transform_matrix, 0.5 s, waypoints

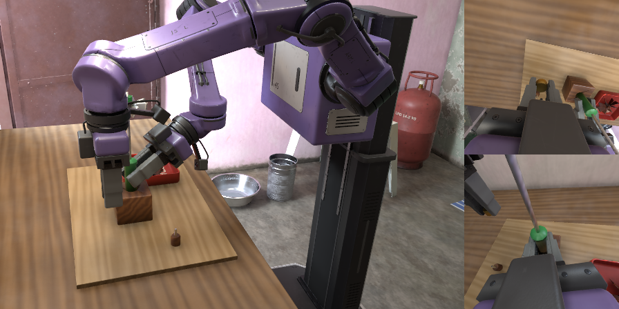R 548 205 98, 82 28 -50, 33 -94 0, 21. L 595 337 133, 1 0 -100, 4 -100 0, 24. Base. Camera 633 1028 521, -31 -86 -41, -95 31 5
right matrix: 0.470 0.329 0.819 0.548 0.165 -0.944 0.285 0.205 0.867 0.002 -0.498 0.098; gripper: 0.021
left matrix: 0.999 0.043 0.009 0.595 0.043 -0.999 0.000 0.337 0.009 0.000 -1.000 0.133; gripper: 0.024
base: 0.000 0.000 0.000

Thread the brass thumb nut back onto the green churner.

right matrix: 0.471 0.330 0.818 0.548 0.166 -0.944 0.285 0.205 0.867 0.001 -0.499 0.098; gripper: 0.000
left matrix: 0.887 0.461 -0.001 0.591 0.461 -0.887 0.000 0.324 0.000 -0.001 -1.000 0.232; gripper: 0.000
